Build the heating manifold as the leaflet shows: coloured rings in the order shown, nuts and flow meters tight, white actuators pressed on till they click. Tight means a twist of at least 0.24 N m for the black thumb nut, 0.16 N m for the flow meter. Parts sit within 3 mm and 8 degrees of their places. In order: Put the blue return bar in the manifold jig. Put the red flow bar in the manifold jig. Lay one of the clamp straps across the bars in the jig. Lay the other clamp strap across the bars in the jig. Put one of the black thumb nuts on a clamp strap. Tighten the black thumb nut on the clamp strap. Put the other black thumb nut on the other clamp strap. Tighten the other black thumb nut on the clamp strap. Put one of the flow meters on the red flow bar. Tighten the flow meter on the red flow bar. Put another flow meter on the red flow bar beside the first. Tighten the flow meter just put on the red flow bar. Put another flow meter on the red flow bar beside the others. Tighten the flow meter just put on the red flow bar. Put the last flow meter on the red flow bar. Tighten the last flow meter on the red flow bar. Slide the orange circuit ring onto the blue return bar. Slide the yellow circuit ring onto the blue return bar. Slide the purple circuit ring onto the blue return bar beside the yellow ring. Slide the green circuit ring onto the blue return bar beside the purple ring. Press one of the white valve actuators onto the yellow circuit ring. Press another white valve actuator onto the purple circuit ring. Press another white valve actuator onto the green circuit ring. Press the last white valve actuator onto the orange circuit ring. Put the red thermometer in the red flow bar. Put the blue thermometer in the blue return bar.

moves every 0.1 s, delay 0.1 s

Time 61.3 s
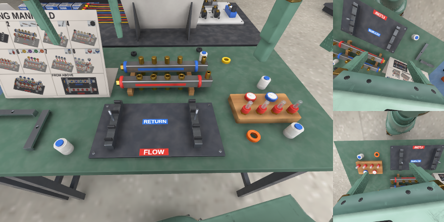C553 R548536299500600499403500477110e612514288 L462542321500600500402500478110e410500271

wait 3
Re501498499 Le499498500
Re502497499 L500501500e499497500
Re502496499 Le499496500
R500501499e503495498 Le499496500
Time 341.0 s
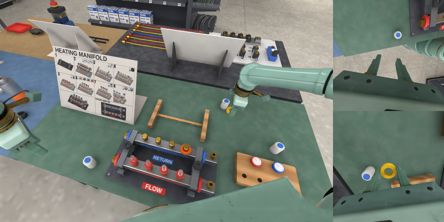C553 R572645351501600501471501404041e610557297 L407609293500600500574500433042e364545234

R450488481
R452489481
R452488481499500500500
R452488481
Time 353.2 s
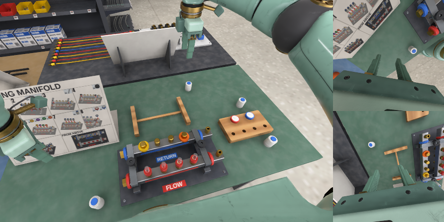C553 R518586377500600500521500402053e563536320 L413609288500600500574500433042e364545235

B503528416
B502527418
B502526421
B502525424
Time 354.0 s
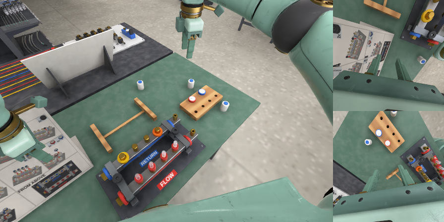C553 R518586377500600500521500402053e563536319 L413609288500600500574500433042e364545234

B501518446
B501516451
B501514456
B501512462
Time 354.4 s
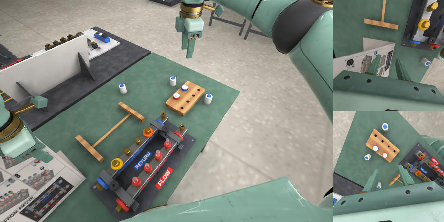C553 R518586377500600500521500402053e564536319 L413609288500600500574500433042e365545234

B500510469
B500508476
B500506483
B500504490
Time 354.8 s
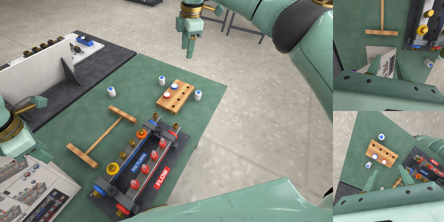C553 R518586377500600500521500402053e564536319 L413609288500600500574500433042e365545234

hold
hold
hold
L500497499500499500522
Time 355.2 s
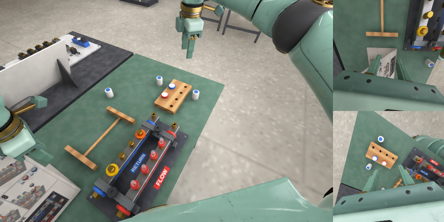C553 R518586377500600500521500402053e564536319 L413609288500600500574500433042e365545234

L499482499500494500500
L496465499500489500500
L486457496500485500500
L474459493500483500500
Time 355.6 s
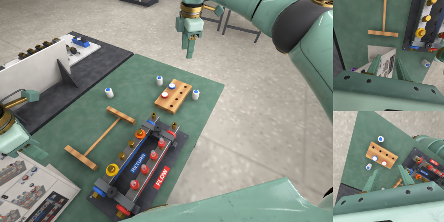C553 R518586377500600500521500402053e564536319 L412601288500600500580500439042e364542233

L461471489500482500500
L451483487499482500500
L446493485499482500500
L445498485499482501500
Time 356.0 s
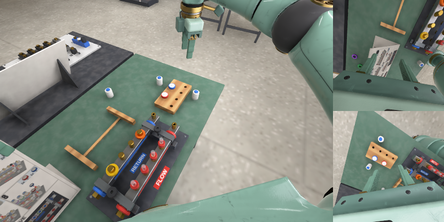C553 R518586377500600500521500402053e563536319 L397588284501600500592500462064e362538220

L446500485500482501500
L445500486500482501500
L445501485499482501500
L446501485499482501500
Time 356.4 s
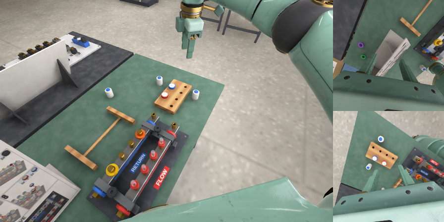C553 R518586377500600500521500402053e563536319 L373588279501600501599499488064e362540206

L445500485500482501500
L445500485500482501500
L445502485500482501500
L447505486500482501500
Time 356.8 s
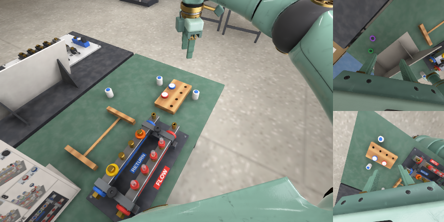C553 R518586377500600500521500402053e563536319 L350588273501600500599499514064e363540201

L452516487500483501500
L459530489500482501500
L473543492500482501500
L485551495500482501500
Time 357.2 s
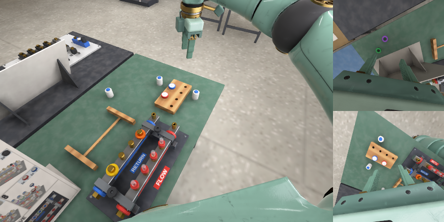C553 R518586377500600500521500402053e564536319 L330595268501600500592499539064e363541203

L494554498500482502500
L499555499500482502500
L500555499500483501500
L500556499500483501500e498508519
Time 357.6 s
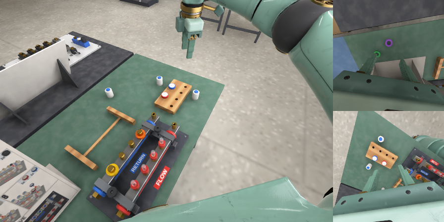C553 R518586377500600500521500402053e564536319 L326618267501600500578499563064e362543207

L500556500500482501500
L500553500501483501500
L501546499501486501500
L500535499500489501500
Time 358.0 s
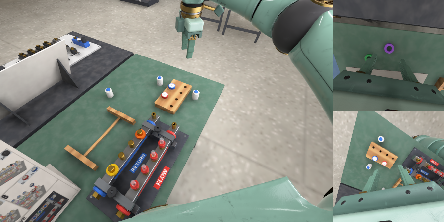C553 R518586377500600500521500402053e564536319 L326641267501600500559500581064e362549216

L500520499500494501500
L500509499
hold
hold
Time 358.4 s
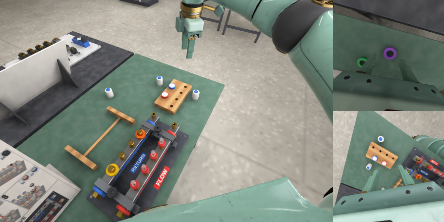C553 R518586377500600500521500402053e564536319 L326651267500600500550500586064e363553221

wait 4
L501500500
L501500501
hold
hold
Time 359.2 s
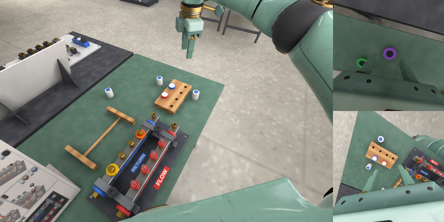C553 R518586377500600500521500402053e563536319 L326652267500600500551500586064e363553222

hold
L499510502
L498519504
L498521504
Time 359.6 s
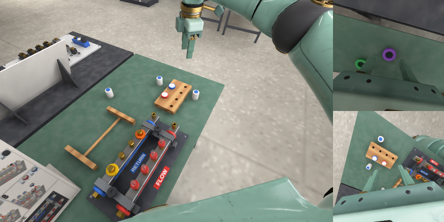C553 R518586377500600500521500402053e563536320 L326655268500600500551500586064e363554223

L499516502
L500509500
L500504499500501500460
L500501499500501500460
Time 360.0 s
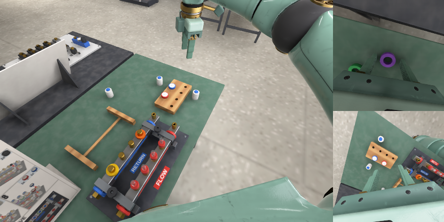C553 R518586377500600500521500402053e563536319 L326661269500600500551500586064e365560228

L501499499500500500460
L500498499500500500490
L500499500500500500490
L500500500500500500490
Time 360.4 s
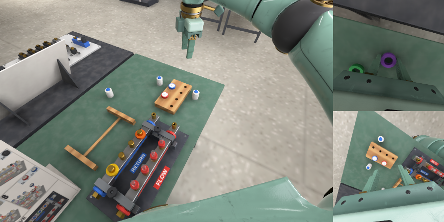C553 R518586377500600500521500402053e563536319 L325660268500600500551500586041e366560228

hold
hold
hold
L501488500500501500500
L501475500500504500500
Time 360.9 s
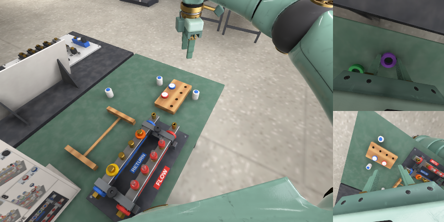C553 R518586377500600500521500402053e563536319 L326660268501600500551500586041e366560228

L500461500500508500500e493473481
L501451499500511500500
L501445499500512499500
L501443500500512499500
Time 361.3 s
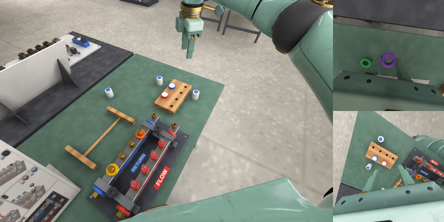C553 R518586377500600500521500402053e563536319 L326642268499600500562500579041e363550220

L502445501499512499500
L505445504499512499500
L514450512500512499500
L524460521500513499500
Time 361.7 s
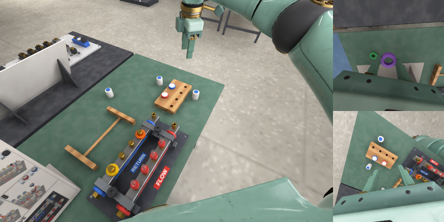C553 R518586377500600500521500402053e563536319 L327619270500600500575500566041e362544209

L534474530499513500500
L540487535499513500500
L543495538500513499500
L543499537500512499500e500498526
